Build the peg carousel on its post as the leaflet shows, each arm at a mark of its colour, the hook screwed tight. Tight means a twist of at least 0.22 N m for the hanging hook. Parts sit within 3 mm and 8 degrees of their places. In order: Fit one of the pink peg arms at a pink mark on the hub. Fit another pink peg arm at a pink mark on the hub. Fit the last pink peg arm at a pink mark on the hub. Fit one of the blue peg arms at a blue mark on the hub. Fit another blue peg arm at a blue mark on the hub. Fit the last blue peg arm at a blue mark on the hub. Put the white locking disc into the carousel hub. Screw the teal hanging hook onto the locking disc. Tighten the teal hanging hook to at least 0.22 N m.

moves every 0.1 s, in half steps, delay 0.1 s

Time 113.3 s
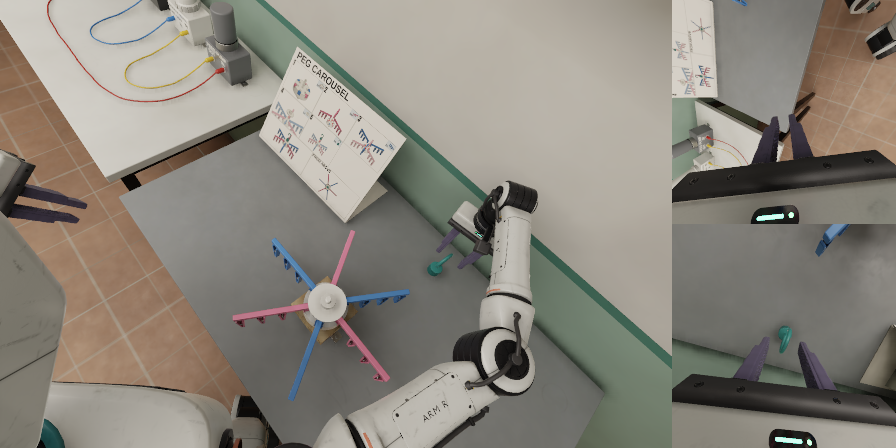C560 R603683332500600500424500565054e574617263 L400648330522590537460543419019e319604274

R499584504500498500500e490532515
R500576500e491528511
R500554500
R500530500
R500514500
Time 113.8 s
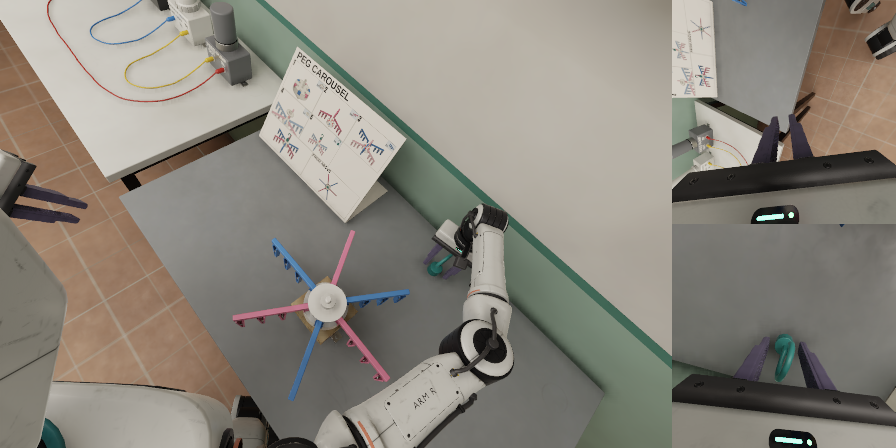C560 R603704333500600499423500564054e572623266 L400648330522590537460543419019e319604274

hold
hold
R500498500500500500460
R500498500500500500460
R500500500500500500460
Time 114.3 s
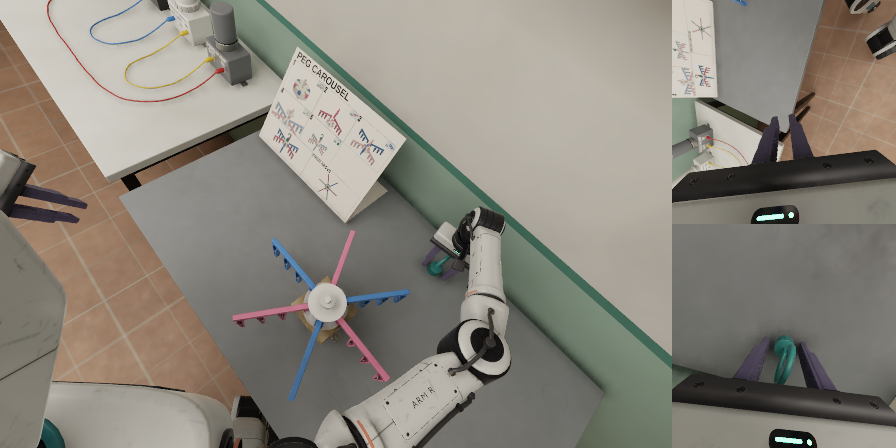C560 R602706333500600500423500564054e572624266 L400648330522590537460543419019e319604274

hold
hold
R500500500500500500463
R500498500
R498488498
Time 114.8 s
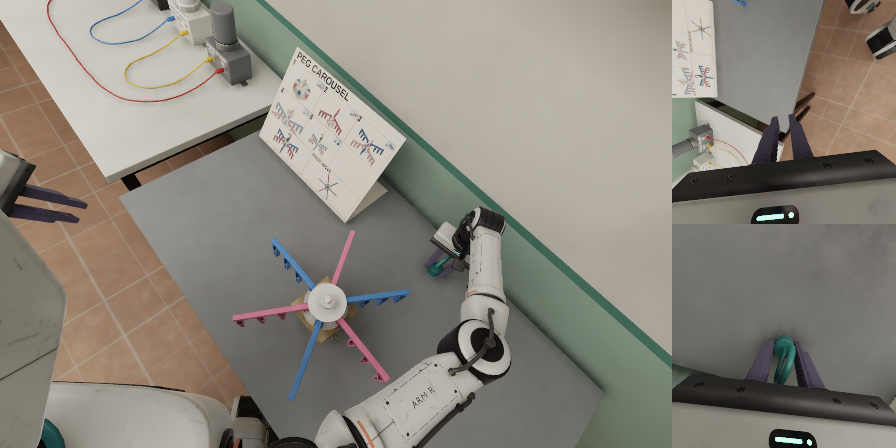C560 R603706333500600500423500564034e572624266 L400648330522590537460543419019e319604274

R495476497500498500500
R481458491500492500500
R459444483500484500500
R440436474500476500500
R425434466498468502500
